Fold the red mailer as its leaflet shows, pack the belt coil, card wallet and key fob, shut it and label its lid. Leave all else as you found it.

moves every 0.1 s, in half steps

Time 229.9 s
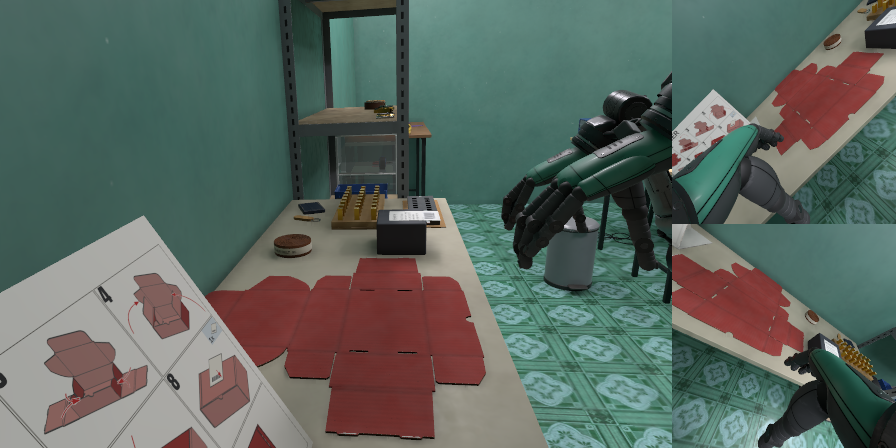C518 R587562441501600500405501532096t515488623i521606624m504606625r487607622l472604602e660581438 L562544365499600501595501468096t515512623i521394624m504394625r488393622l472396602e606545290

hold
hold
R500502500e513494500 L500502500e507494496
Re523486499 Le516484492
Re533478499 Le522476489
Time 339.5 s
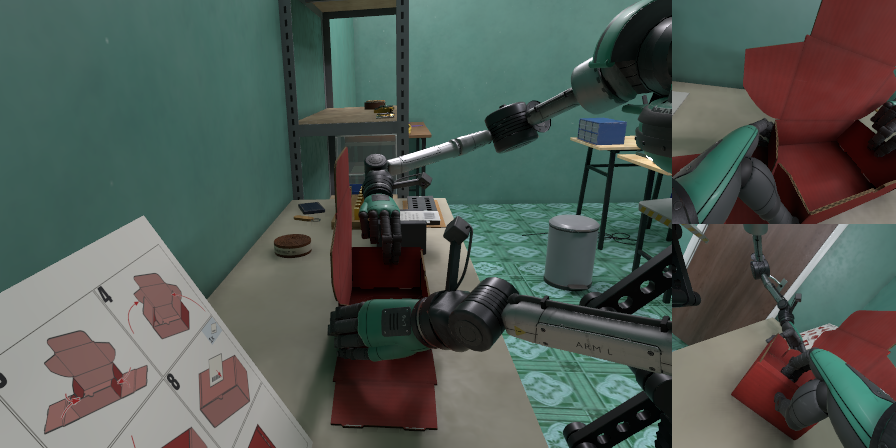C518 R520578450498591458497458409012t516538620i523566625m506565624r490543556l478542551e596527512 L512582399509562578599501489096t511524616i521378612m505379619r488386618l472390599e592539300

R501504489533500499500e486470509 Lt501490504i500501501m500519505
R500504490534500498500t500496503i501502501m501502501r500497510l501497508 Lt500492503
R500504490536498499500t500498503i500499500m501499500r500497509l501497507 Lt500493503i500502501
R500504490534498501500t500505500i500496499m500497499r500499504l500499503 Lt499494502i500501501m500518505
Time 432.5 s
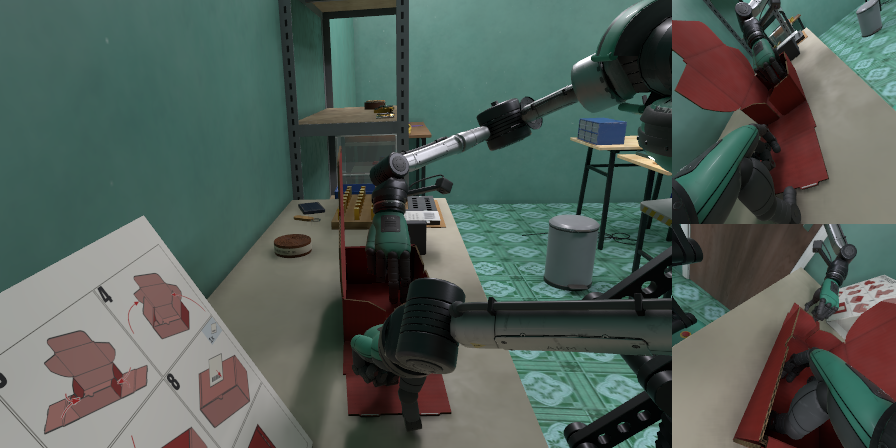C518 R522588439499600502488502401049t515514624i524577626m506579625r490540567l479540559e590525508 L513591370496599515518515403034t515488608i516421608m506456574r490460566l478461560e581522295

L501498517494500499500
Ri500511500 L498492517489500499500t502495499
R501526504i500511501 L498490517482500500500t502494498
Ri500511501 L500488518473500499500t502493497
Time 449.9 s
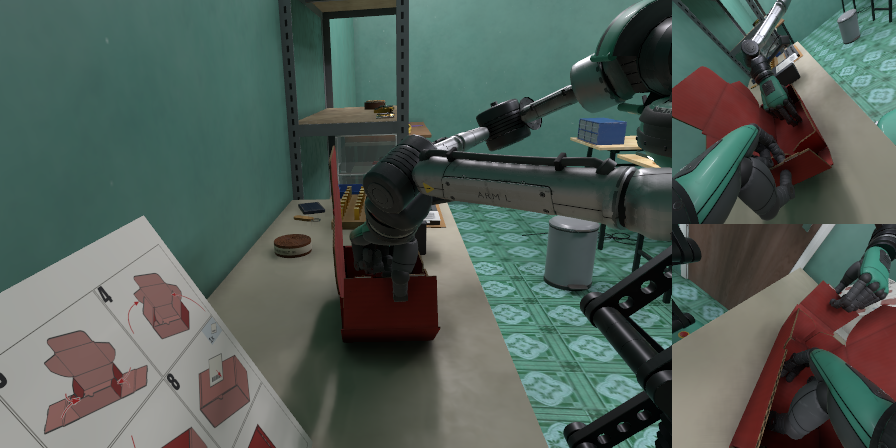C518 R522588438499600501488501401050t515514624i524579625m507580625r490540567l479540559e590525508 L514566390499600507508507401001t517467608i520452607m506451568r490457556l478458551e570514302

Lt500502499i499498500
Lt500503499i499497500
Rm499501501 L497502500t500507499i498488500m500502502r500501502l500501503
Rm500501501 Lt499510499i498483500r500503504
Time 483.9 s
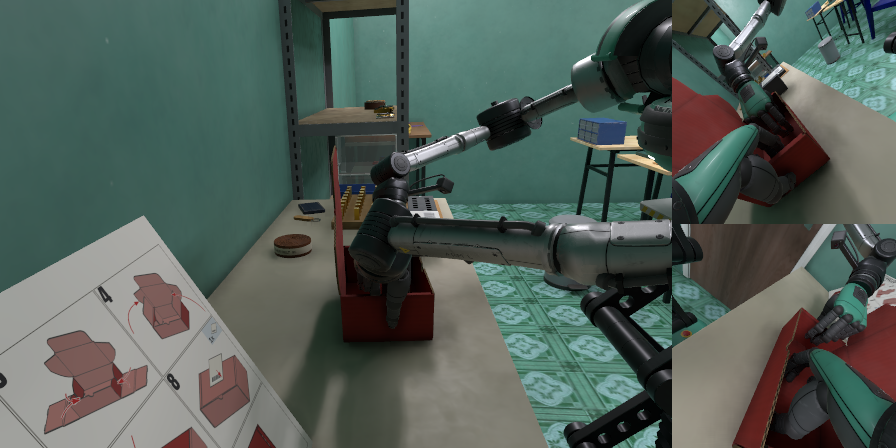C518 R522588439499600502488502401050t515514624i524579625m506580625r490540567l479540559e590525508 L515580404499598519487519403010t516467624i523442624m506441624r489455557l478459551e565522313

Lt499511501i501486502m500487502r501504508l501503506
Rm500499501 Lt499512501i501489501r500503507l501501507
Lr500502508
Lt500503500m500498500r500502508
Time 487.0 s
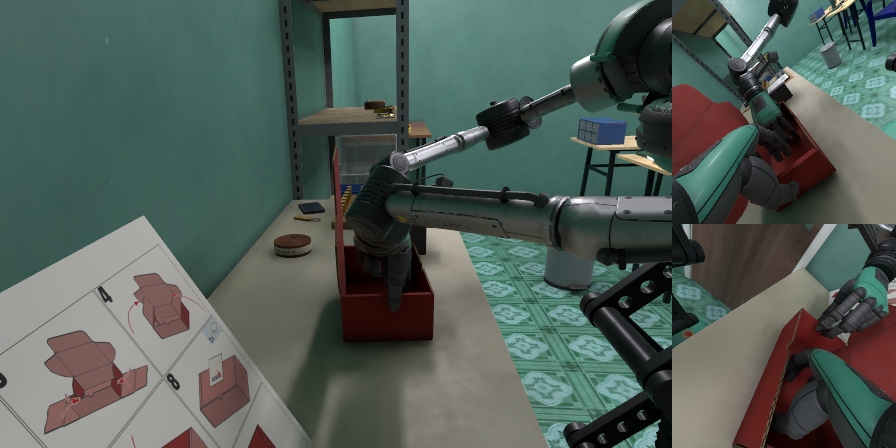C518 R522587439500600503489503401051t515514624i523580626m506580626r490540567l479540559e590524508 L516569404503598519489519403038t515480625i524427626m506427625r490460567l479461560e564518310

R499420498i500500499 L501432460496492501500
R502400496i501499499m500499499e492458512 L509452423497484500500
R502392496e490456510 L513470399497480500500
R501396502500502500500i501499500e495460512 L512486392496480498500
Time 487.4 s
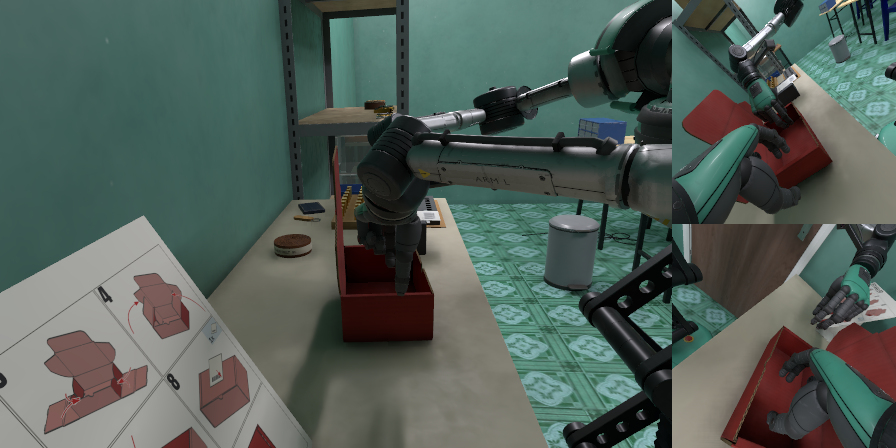C518 R522567439500600504488504401050t515514624i523580625m506579625r490540567l479540559e588516511 L517558389500599517499517401050t514486624i524421626m506421625r490460567l479461560e572510298

R502418534497512500500 L511496390497480497500
R504442571496524501500 L508494390499478498500
R507468597493530501500 L509492391497478500500
R509486606493534501500 L512490392496480498500
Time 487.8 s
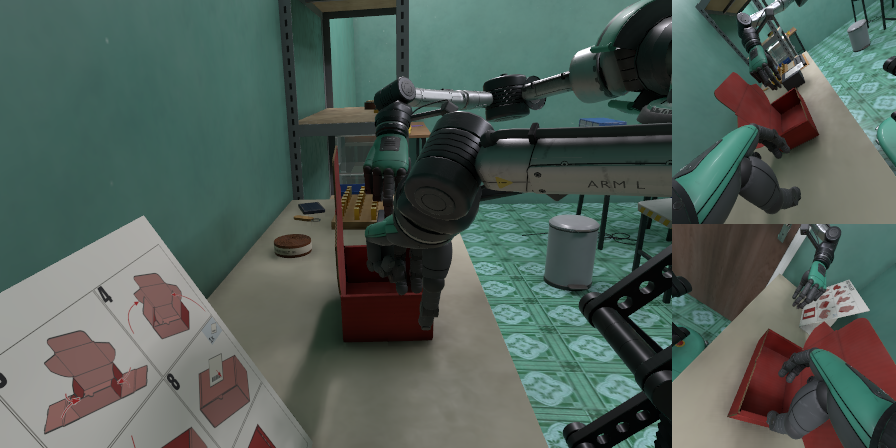C518 R523554452499600501474501404050t515514624i524579625m506579625r490540567l479540559e597511520 L518556365498599515515515402050t514486624i524421626m506421625r490460567l479461560e587504286

R508494607494536502500 L512492389497480497500
R508494607494534502500 L510494389497478497500
R508494607494534502500 L510494389497478500500
R508494607493534504500 L511494390497480500500
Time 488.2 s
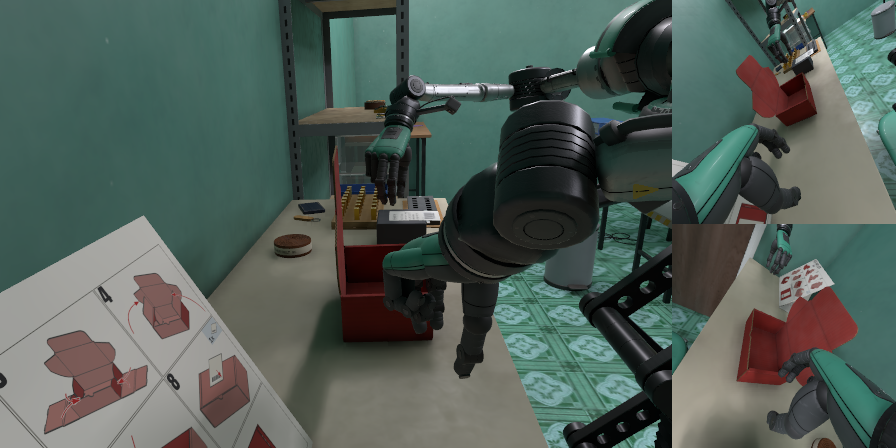C518 R525552475497600497449495414050t515514624i524579625m506579625r490540567l479540559e614507529 L520555341497599513530513406050t514486624i524421626m506421625r490460567l479461560e602496279

R507494600494532502500 L511492390496480498500
R506496586496528501500 L511492390496478498500
R502498550497516500500 L510494389497478500500
L510494389499478498500e539484497
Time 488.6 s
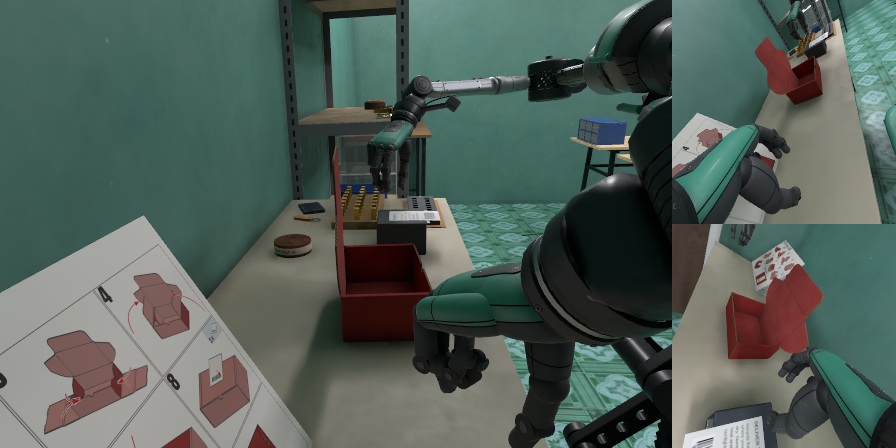C518 R526551492494600494434491425050t515514624i524579625m506579625r490540567l479540559e625503532 L522553320495599511543512411050t514486624i524421626m506421625r490460567l479461560e613489277

R500500500500500500500 L508494390497478497500
L509492391496480498500
L511494400497482500500
L510494414497484500500
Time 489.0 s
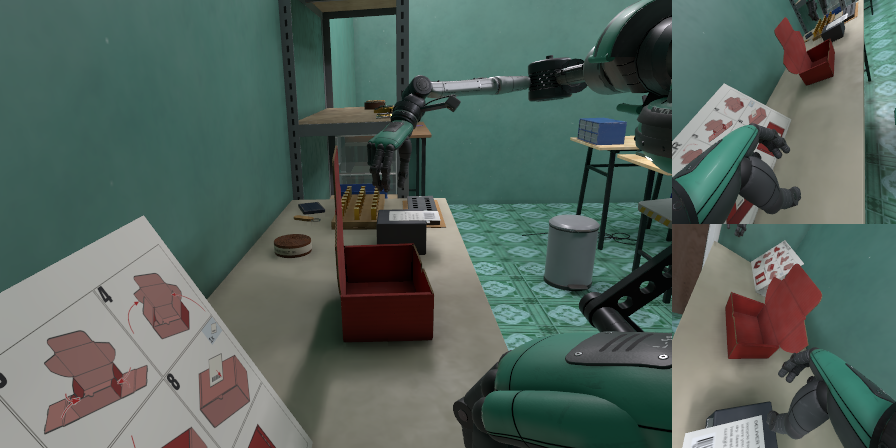C518 R526551492494600493434491426050t515514624i524579625m506579625r490540567l479540559e625502532 L524551294494599508558510419050t514486624i524421626m506421625r490460567l479461560e619487277

L505496449497490500500
L502498483499496498500
hold
hold
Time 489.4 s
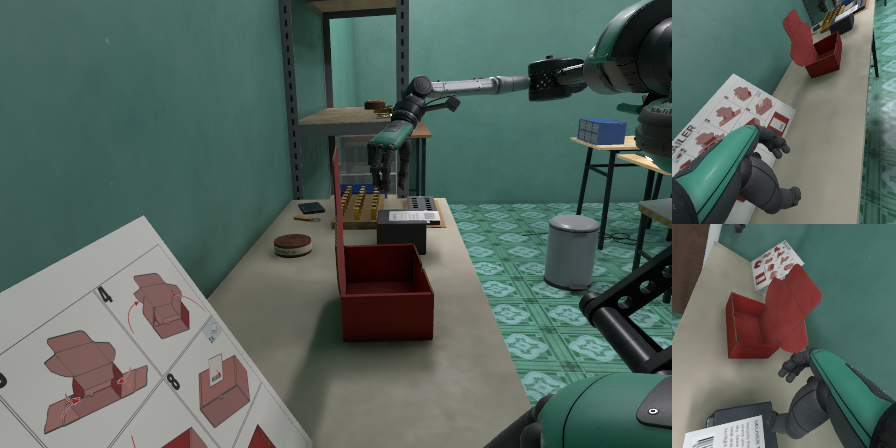C518 R526551492494600493434491425050t515514624i524579625m506579625r490540567l479540559e625502532 L525551287495600507562509422050t514486624i524421626m506421625r490460567l479461560e619487277

R500500500
hold
hold
L500498500
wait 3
B500498500
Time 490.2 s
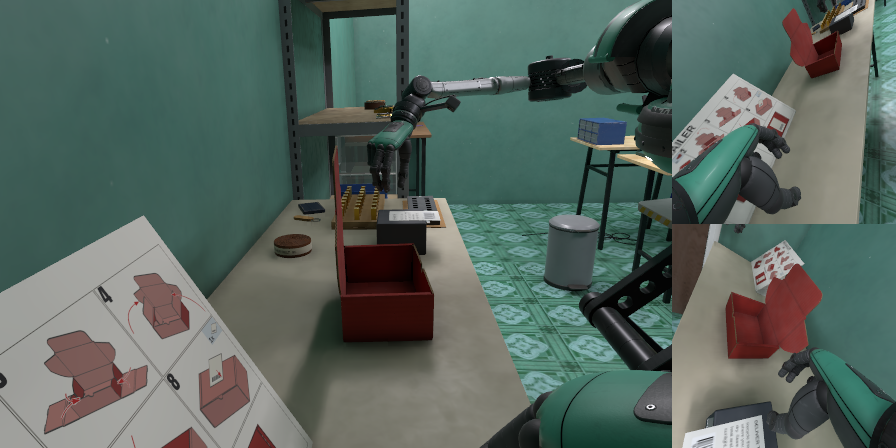C518 R526551492494600493434491425050t515514624i524579625m506579625r490540567l479540559e625503532 L525551287495600507562509422050t514486624i524421626m506421625r490460567l479461560e619487277

B502490502
B503479504
L501496507 B505468506
B506459507
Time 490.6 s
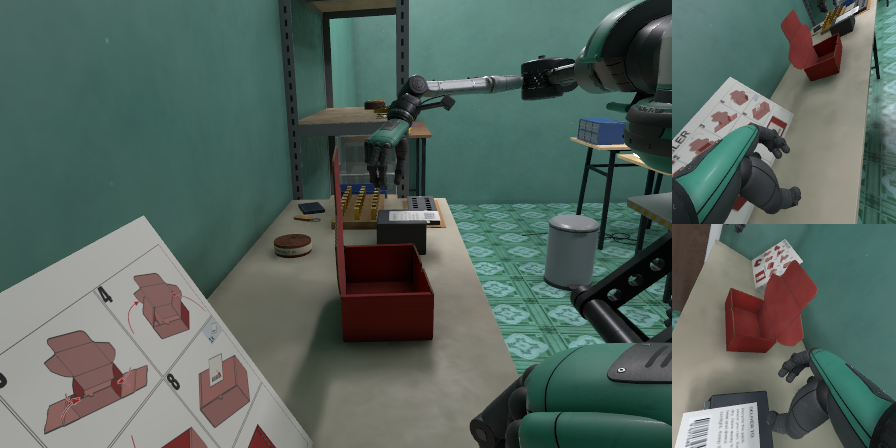C518 R525551501494600494435492425050t515514624i524579625m506579625r490540567l479540559e623503540 L526551295495600508563509423050t514486624i524421626m506421625r490460567l479461560e620487285

B508451509
B509444510
B510440511
B510437511
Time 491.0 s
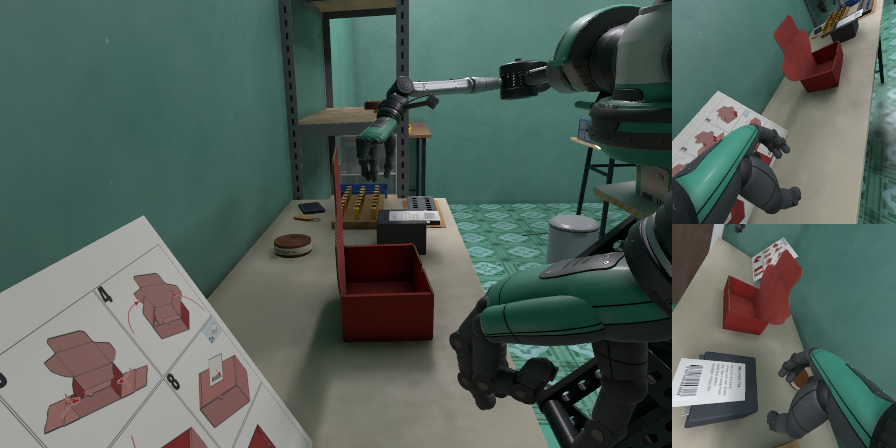C518 R521551522495600493437491423050t515514624i524579625m506579625r490540567l479540559e618503563 L529551317494600507565509425050t514486624i524421626m506421625r490460567l479461560e623487308

B510436511
B510437511
B510440511
B509444510
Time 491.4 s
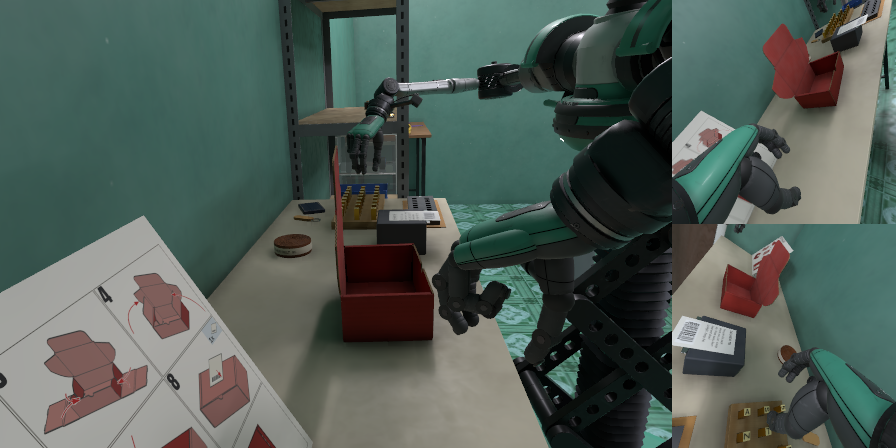C518 R516551546495600493440491421050t515514624i524579625m506579625r490540567l479540559e612503590 L531550342494600507568509427050t514486624i524421626m506421625r490460567l479461560e625487335

B508451509
B506459507
B505469506
B503479504
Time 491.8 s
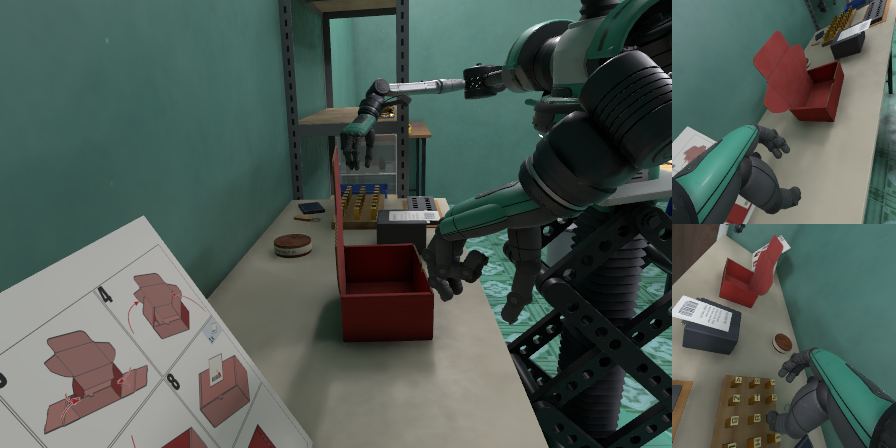C518 R513552561495600492442491419050t515514624i524579625m506579625r490540567l479540559e607503608 L531550356494600506569509428050t514486624i524421626m506421625r490460567l479461560e626487354

B501490502
hold
hold
R481500467502508499500t500496500i500504500m500505500
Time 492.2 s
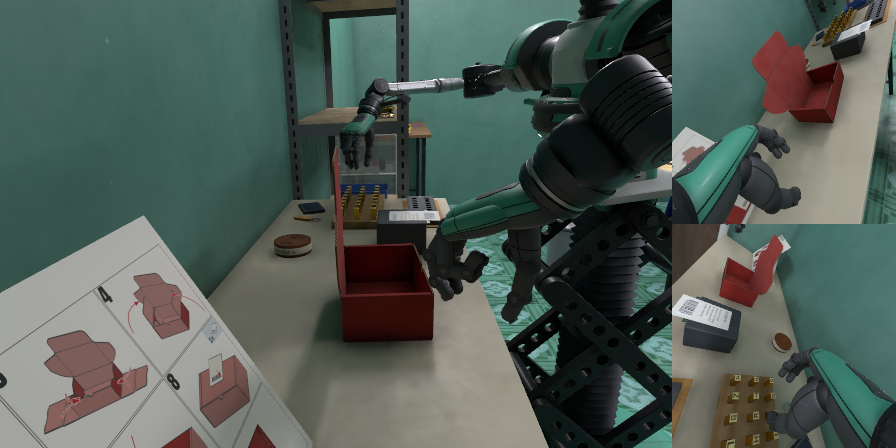C518 R513551560495600493441492420050t515514624i524579625m506579625r490540567l479540559e607503610 L532551356494600507569509429050t514486624i524421626m506421625r490460567l479461560e627487356

R456506440502516499500t500491500i500510500m500510500
R442510423503520497500t500486500i500515500m500515500
R439510416503522497500t500483500i500517500m500516500
R436508410502522499500t500483499i500512500m500517500
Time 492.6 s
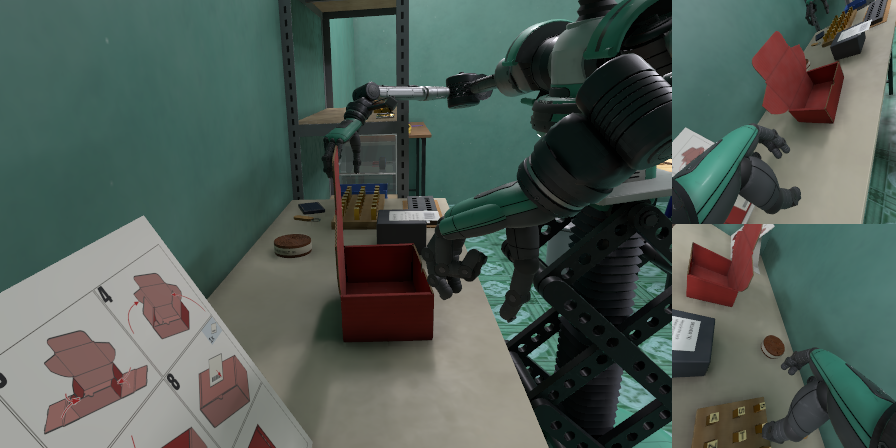C518 R500554544497600495430494429086t515497624i524598626m506597625r490540567l479540559e594509604 L531551357494600506569509429050t514486624i524421626m506421625r490460567l479461560e627487356

R437506407502522499500t500488499i500507500m500512500
R436506410504522499500i500506499e421512441
R438510411504524499500
R438510411503524500500
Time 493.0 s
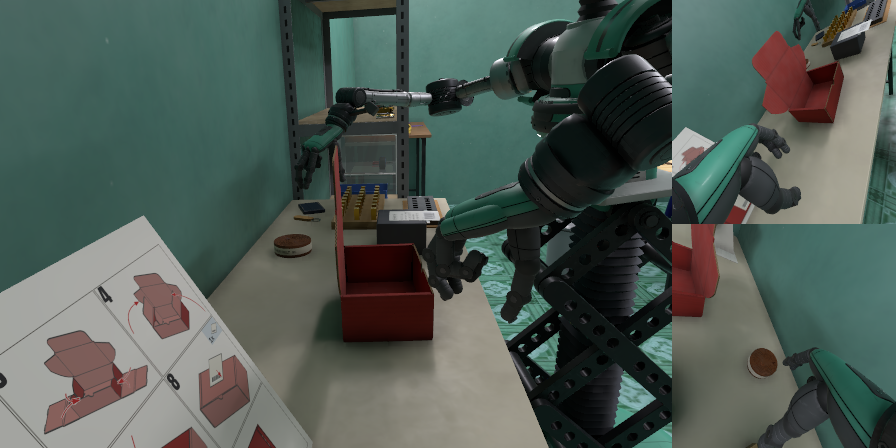C518 R486556524498600498419497442096t515488623i524604625m506606625r490540567l479540559e576512592 L532551357494600507569509429050t514486624i524421626m506421625r490460567l479461560e627487356

R438514411502522499500
R440522417503520497500
R444532422504520499500
R451538431503518500500
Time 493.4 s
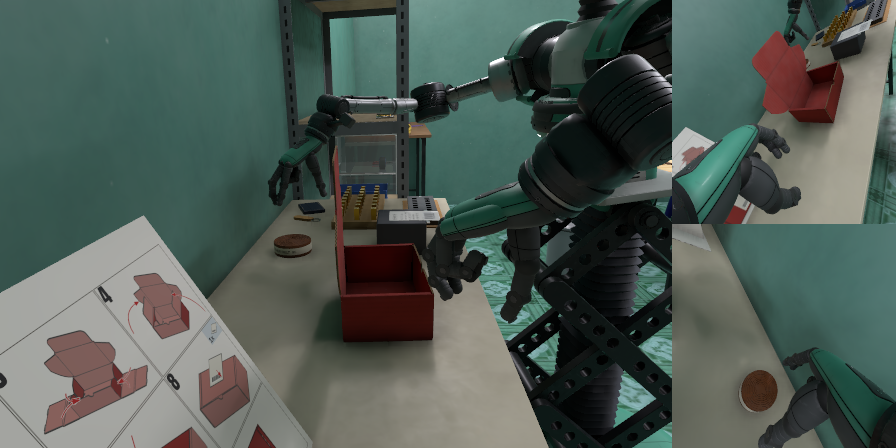C518 R474561507500600500411500455096t515488623i524604625m506606625r490540567l479540559e563514573 L532551357494600507569509429050t514486624i524421626m506421625r490460567l479461560e627487356

R460540442501516502500
R476526468501510502500
R492510491
hold
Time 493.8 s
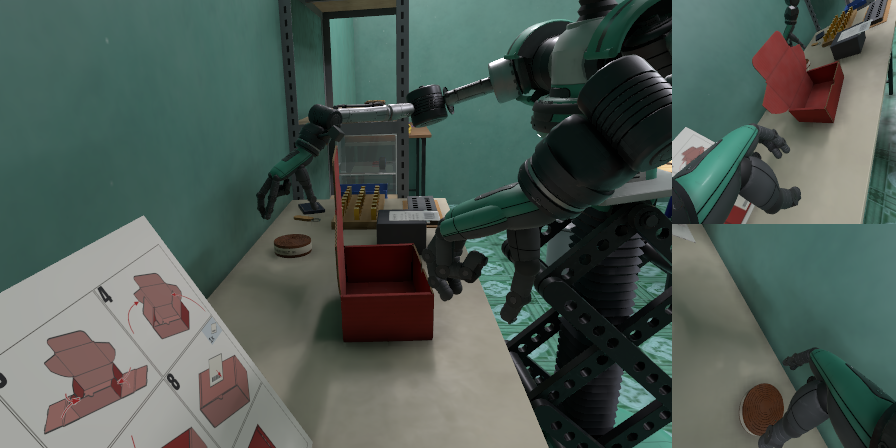C518 R469565501500600500408500460096t515488623i524604625m506606625r490540567l479540559e559516563 L532551357494600507569509429050t514486624i524421626m506421625r490460567l479461560e627487356

R501500502
hold
hold
R496522508
R496546517e504510502
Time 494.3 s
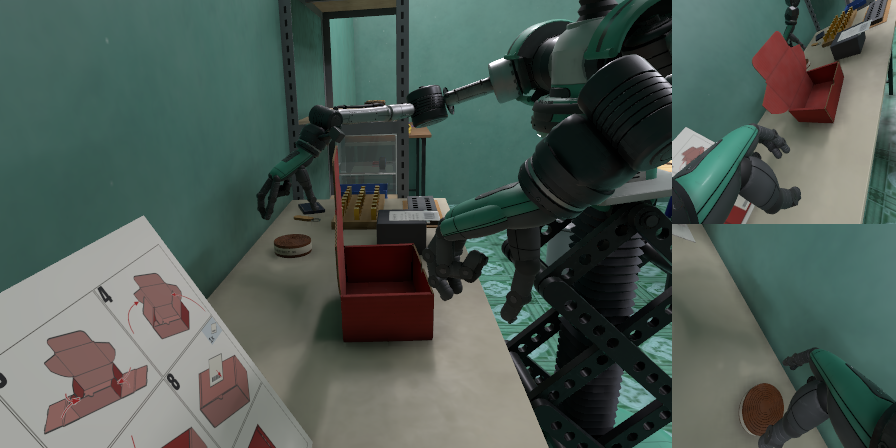C518 R469567502500600500408500460096t515488623i524604625m506606625r490540567l479540559e559517563 L532551357494600507569509429050t514486624i524421626m506421625r490460567l479461560e627487356

R497560515
R498558510
R500558503
R500554500
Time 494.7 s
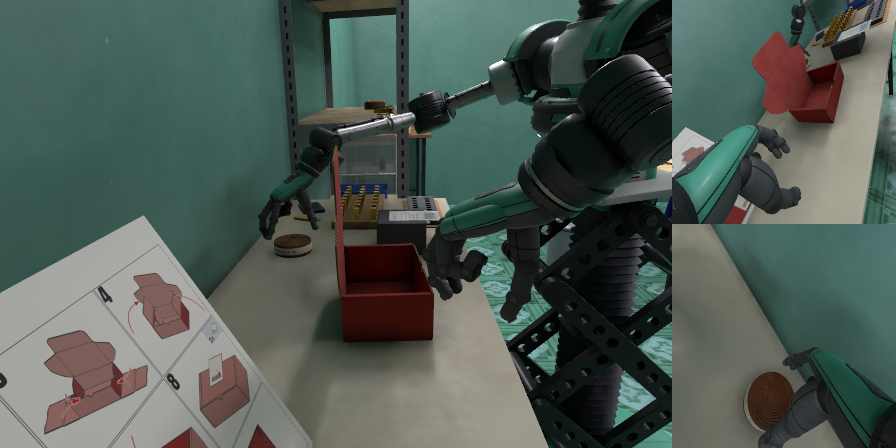C518 R469580504500600500408500460096t515488623i524604625m506606625r490540567l479540559e560521562 L532551357494600507569509429050t514486624i524421626m506421625r490460567l479461560e627487356

R502542499
R501530502
R500516500
hold
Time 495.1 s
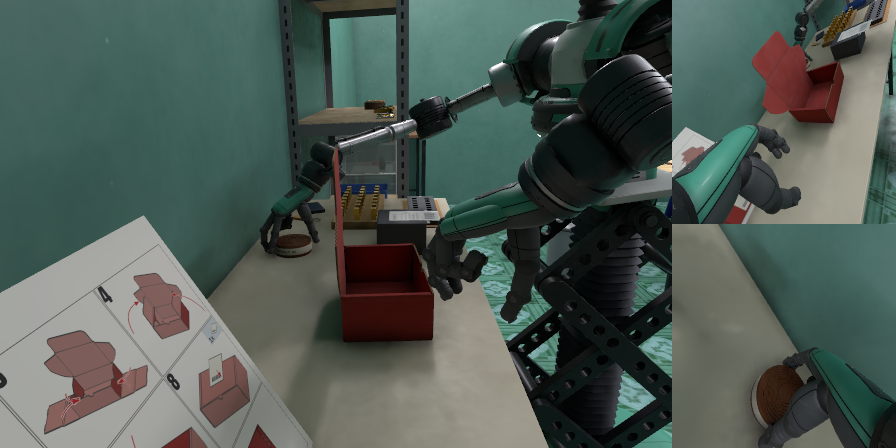C518 R469587504500600500408500460096t515488623i524604625m506606625r490540567l479540559e561524559 L532551357494600507569509429050t514486624i524421626m506421625r490460567l479461560e627487356

hold
hold
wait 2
R500498503
hold
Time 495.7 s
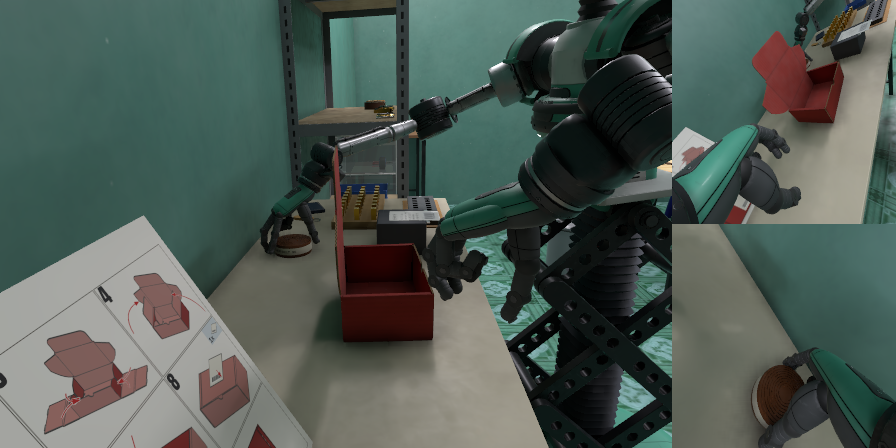C518 R469587504500600500408500460096t515488623i524604625m506606625r490540567l479540559e561524560 L532551357494600507569509429050t514486624i524421626m506421625r490460567l479461560e627487356

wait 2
Rt500509501i500495500m500495500
hold
Rt500508501i500497500m500495500
Rt500501501i500505499m500495500
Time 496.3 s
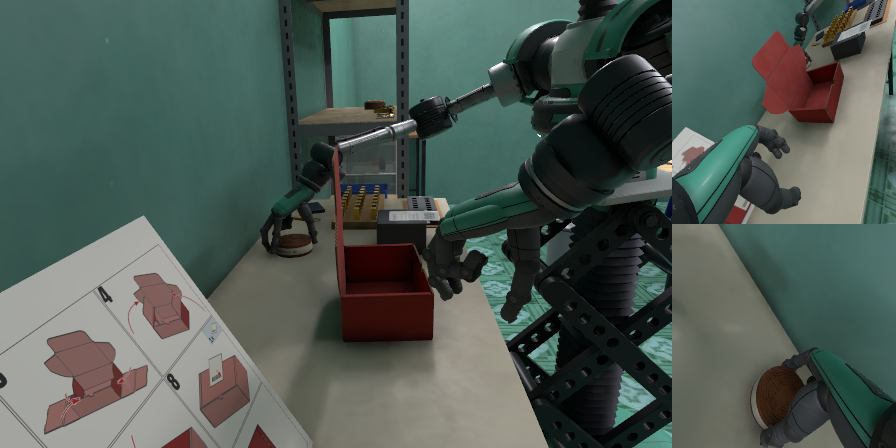C518 R469587504500600500408500460092t515493624i524599626m506602625r490540567l479540559e561524560 L532551357494600507569509429050t514486624i524421626m506421625r490460567l479461560e627487356

Rm500495500
Rm500495500
Rt500501500m500495500
Rm500495500
Rt500505501i500499500m500498500r500500499
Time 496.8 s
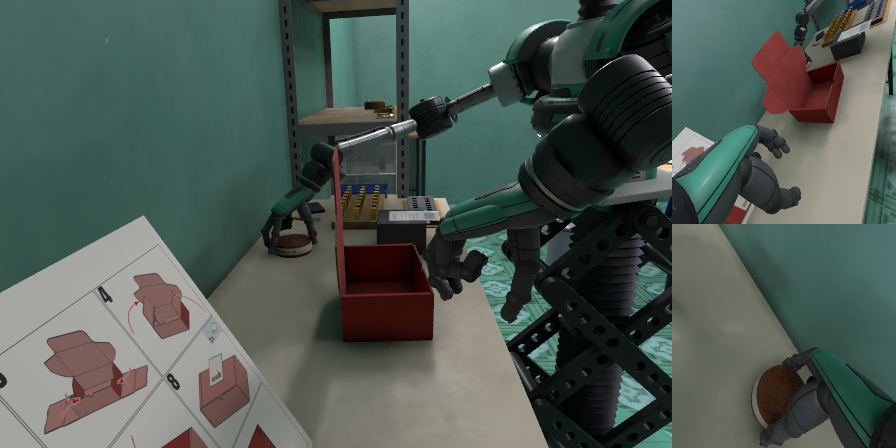C518 R469587504500600500408500460091t515493624i524602625m506595625r490540567l479540559e561524560 L532551357494600507569509429050t514486624i524421626m506421625r490460567l479461560e627487356

Rt500514502i500495501m500495500r500500497l500500498
Rt501523503i500492502m500491500
Rt501524503m500490500r500500497l500500497
R502486499t501524502i499492502m500489500r500500497
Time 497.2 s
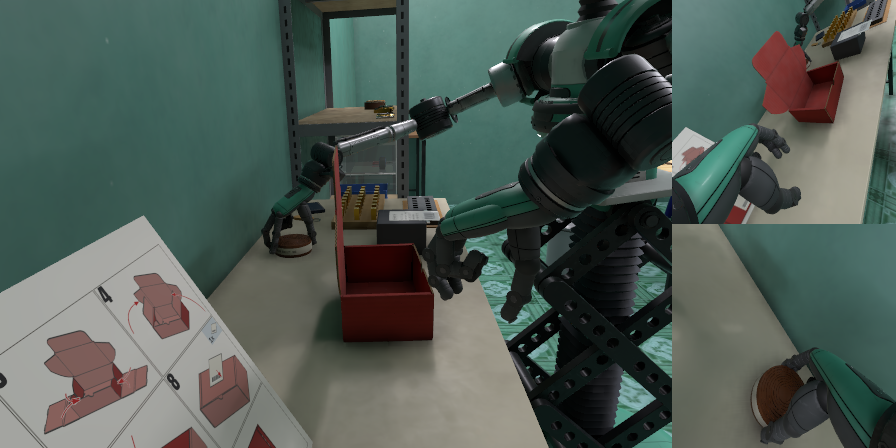C518 R469587504500600500408500460086t515496625i524599626m506594625r490540564l479540557e561524560 L532551357494600507569509429050t514486624i524421626m506421625r490460567l479461560e627487356

R504460499500498500500r500500497l501501498
R512430498500494500500m500488499r500500497l501501498
R525408495500490500500t500521501m500487499r500500497l500501498e500464538
R539400491500484500500
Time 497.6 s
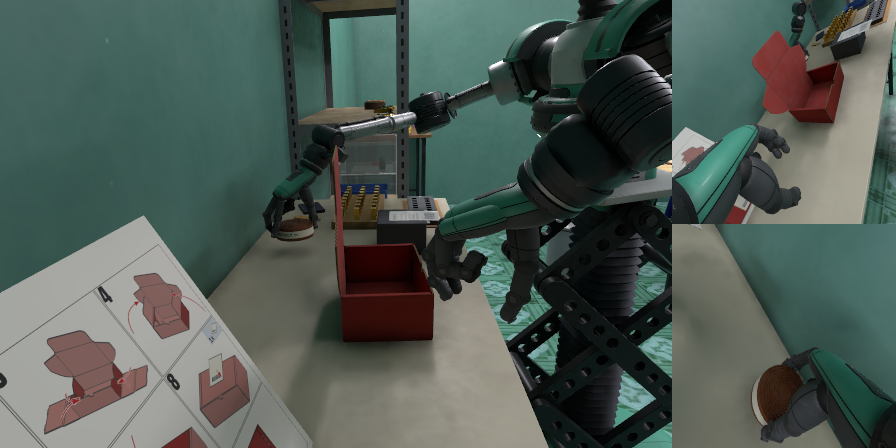C518 R471574503500600500410500456084t515497625i523599626m506595626r490540560l479541554e561519565 L531551357494600507569509429050t514486624i524421626m506421625r490460567l479461560e627487356

R554406487499478498500r500501497l500500498
R569428483500472497500
R580452481502466499500
R589476479500462500500r500501499l500501499
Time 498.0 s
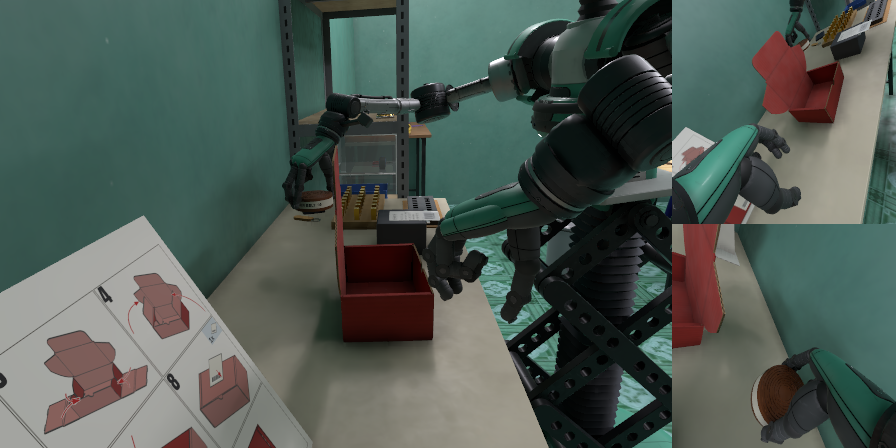C518 R485559500499600501420500439085t515497625i523599626m506594625r490541557l479541552e564515575 L532551357494600507569509429050t514486624i524421626m506421625r490460567l479461560e627487356

R590492478499460498500
R590498478499460498500e520500530
R591500475500462497500r499501499l500500499e517498527
R585500472500462497500
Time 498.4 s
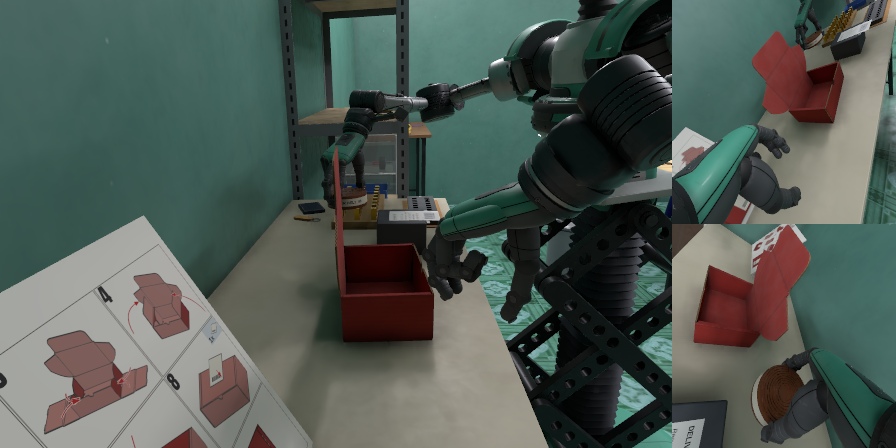C518 R502557495499600500438500421085t515497625i523599626m506594625r490542557l478542551e568515582 L532551357494600507569509429050t514486624i524421626m506421625r490460567l479461560e627487356

R580500465500460497500
R568498450499460498500
R551498430500462500500
R530498413500464500500
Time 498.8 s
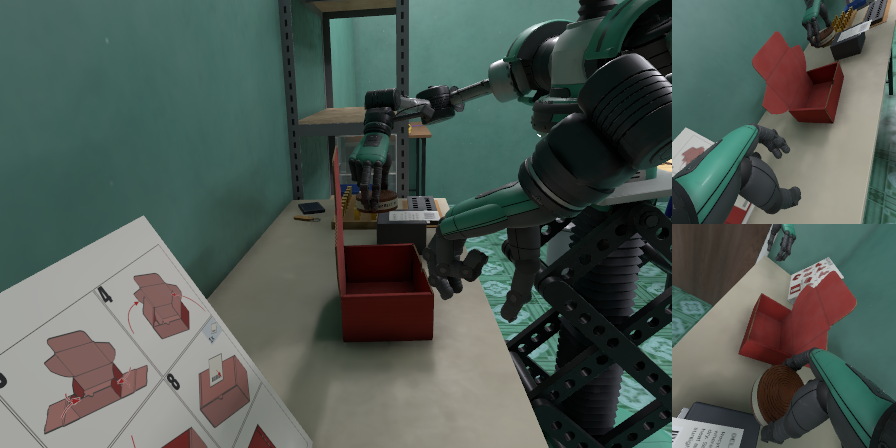C518 R518557484499600500466500406085t515497625i523599626m506594625r490542556l478542551e567517579 L532551357494600507569509429050t514486624i524421626m506421625r490460567l479461560e627487356

R509496400499466498500
R495494393499470498500e454496403
R491496391500472500500e461490395
R489498395500478500500e469492393
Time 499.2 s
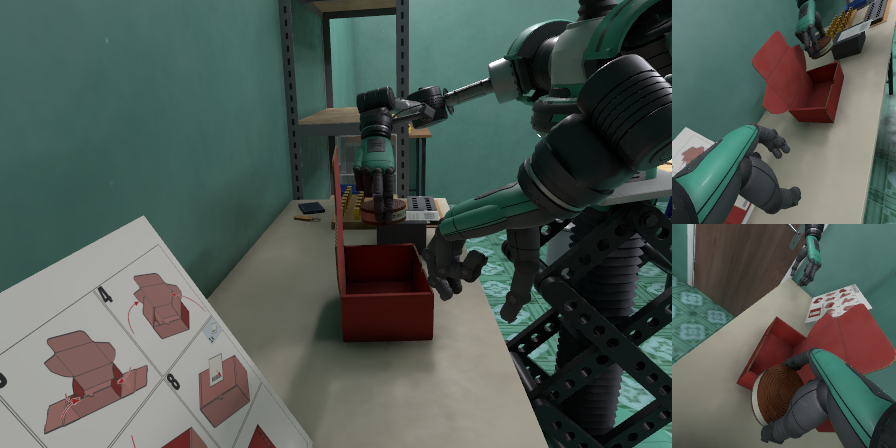C518 R518557461500600501490501401085t515497625i523599626m506594625r490542556l478542551e557517558 L531551357494600507569509429050t514486624i524421626m506421625r490460567l479461560e627487356

R489502398498484501500e480494397
R487506405498492501500
R485508409
R487512415498500501500e502484411
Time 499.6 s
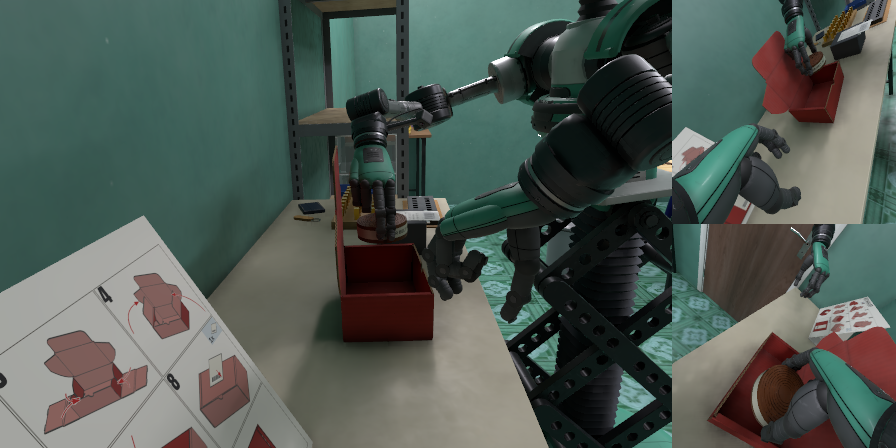C518 R516558440501600501498501400085t515497625i523599626m506594625r490542556l478542551e554515536 L532551357494600507569509429050t514486624i524421626m506421625r490460567l479461560e627487356

R488510419e503470415
R490506441e505472437
R494504474e503488472
hold
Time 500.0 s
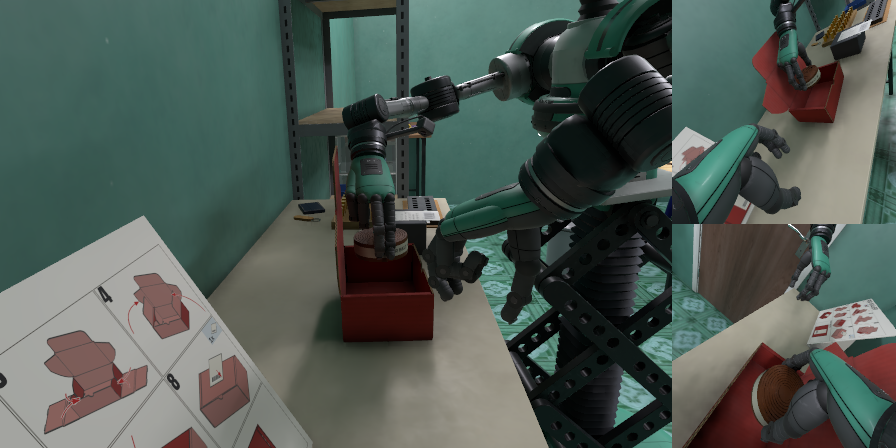C518 R514560427501600500498500400085t515497625i523599626m506594625r490542556l478542551e555510523 L532551356494600507569509429050t514486624i524421626m506421625r490460567l479461560e627486356

hold
hold
R502498499
R500502500501500502500
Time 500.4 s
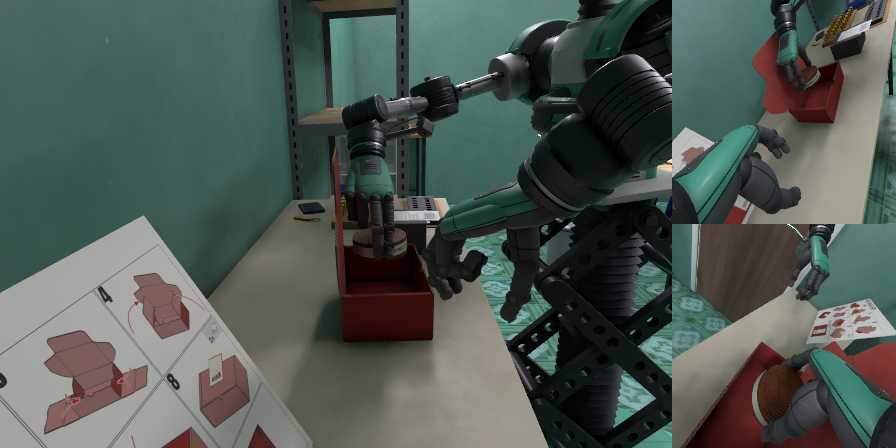C518 R513560428500600500498500400085t515497625i523599626m506594625r490542556l478542551e555511523 L531551357494600507569509429050t514486624i524421626m506421625r490460567l479461560e627487356

R498526507e498500504
R497552513500502500500e499510508
R496568511e505524503
R498574504e512532493
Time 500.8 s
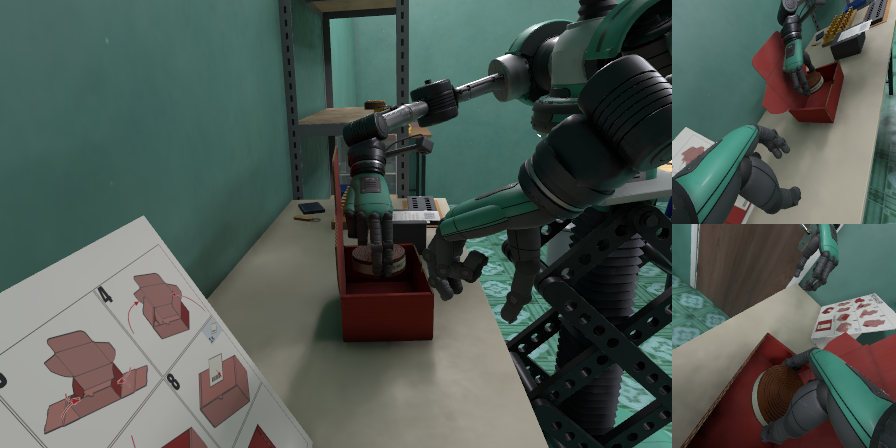C518 R513570429500600500497500400085t515497625i523599626m506594625r490542556l478542551e555513524 L532551357494600507569509429050t514486624i524421626m506421625r490460567l479461560e627487356

R500570500e514532486
R502564499e516530485
R500548500e513522487
R500532500e510512490
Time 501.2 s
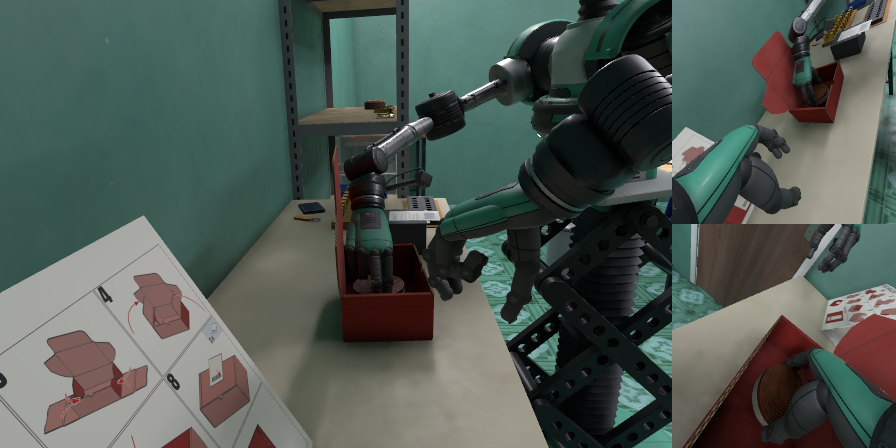C518 R513584429500600500497500400085t515497625i523599626m506594625r490542556l478542551e558519520 L532551357494600507569509429050t514486624i524421626m506421625r490460567l479461560e627487356

R500514500
hold
hold
Rt499521501i500493501r500501500
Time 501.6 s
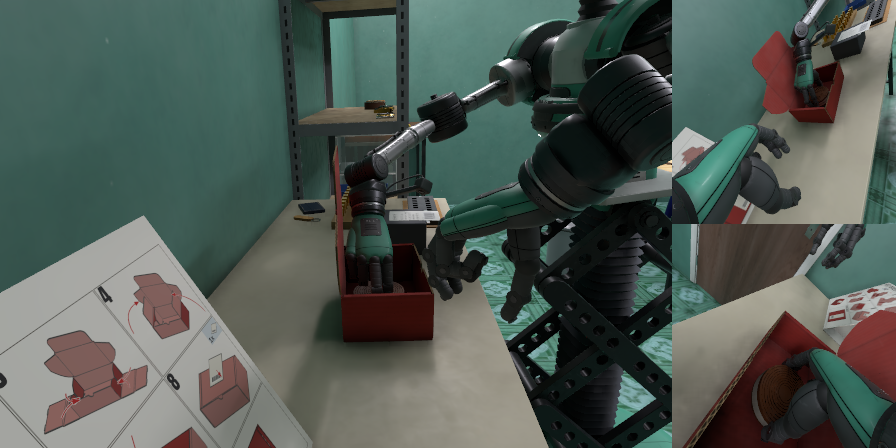C518 R513586429500600500497500400085t515497625i523599626m506594625r490542556l478542551e559520519 L532551357494600507569509429050t514486624i524421626m506421625r490460567l479461560e627487356

Rt499516501i500494501m500491499
Rt500506501i500498501m500497500
R500496500t501501501i500501500m500502500r500499500
R500494500t501501500i500502499m500503500
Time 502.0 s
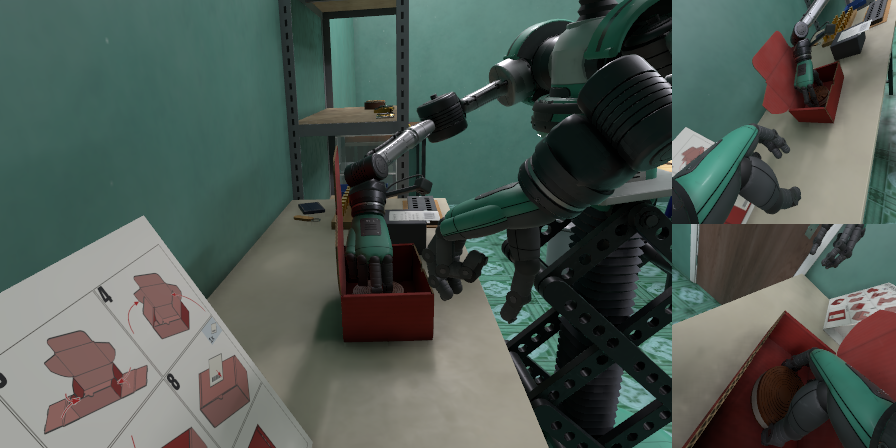C518 R513586429500600500497500400087t514494624i524599626m506594625r490543556l478542551e559520519 L532551357494600507569509429050t514486624i524421626m506421625r490460567l479461560e627487356

R500494500t501500500m500503500
R501494502t501499500m500502500
R501492502t501495499i500504499m500507500r500500501l500499501
R503474503t500494499i500507498m500509500r500498503l500499503
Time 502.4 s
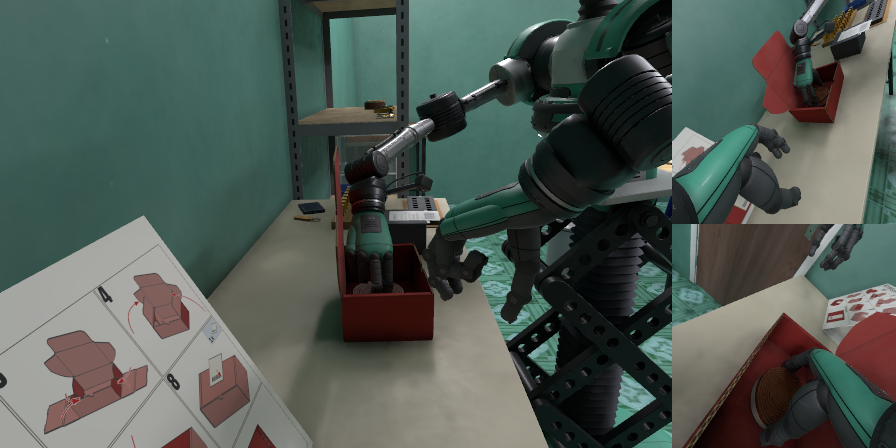C518 R513585429500600500497500400089t515493624i523598627m506598625r490542556l478541551e559519520 L532551357494600507569509429050t514486624i524421626m506421625r490460567l479461560e627487356

R503452503i500508498r500499506
R506428508l501499506
R510416512r500500503l501500504
R513414528r500500502
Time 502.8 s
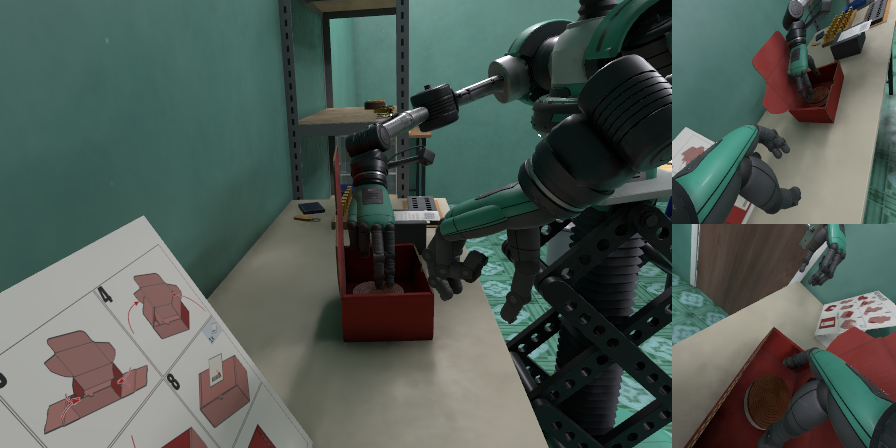C518 R514571431500600500497500400096t515488623i523604625m506606625r490541562l478540557e555514526 L532551357494600507569509429050t514486624i524421626m506421625r490460567l479461560e627487356

R512424547r500500502l500500502e482464566
R512448568r500500502e488474583
R512470584r500500502e497488591
R510484585r500500502e503496586
